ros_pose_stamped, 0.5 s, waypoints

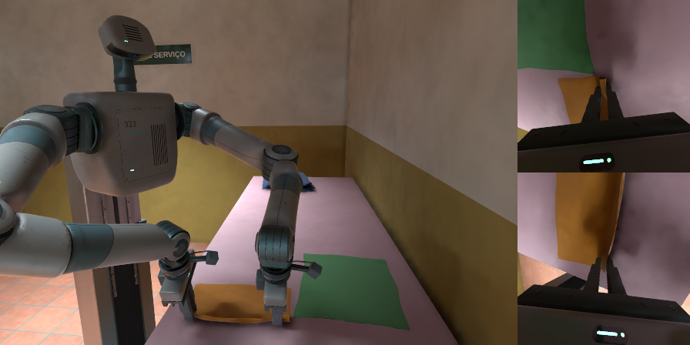R 379 -124 843, -15 34 -93, 40 -84 -37, 14. L 582 -27 843, -16 34 -93, 40 -84 -37, 14. Base. Camera 915 -656 1371, -51 83 -22, 86 52 -2
right_pose: {position: {x: 0.3793, y: -0.1236, z: 0.8433}, orientation: {x: -0.958, y: -0.217, z: 0.038, w: 0.184}}
right_gripper: {position: 0.0144}
left_pose: {position: {x: 0.5824, y: -0.0269, z: 0.8434}, orientation: {x: -0.958, y: -0.215, z: 0.041, w: 0.184}}
left_gripper: {position: 0.0136}
base: {forward: 0.0000, left: 0.0000, turn_left: 0.000}

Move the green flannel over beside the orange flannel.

right_pose: {position: {x: 0.3823, y: -0.1314, z: 0.8525}, orientation: {x: -0.959, y: -0.218, z: 0.038, w: 0.178}}
right_gripper: {position: 0.0304}
left_pose: {position: {x: 0.5865, y: -0.0350, z: 0.8525}, orientation: {x: -0.958, y: -0.219, z: 0.038, w: 0.181}}
left_gripper: {position: 0.0303}
base: {forward: 0.0001, left: -0.0005, turn_left: 0.000}
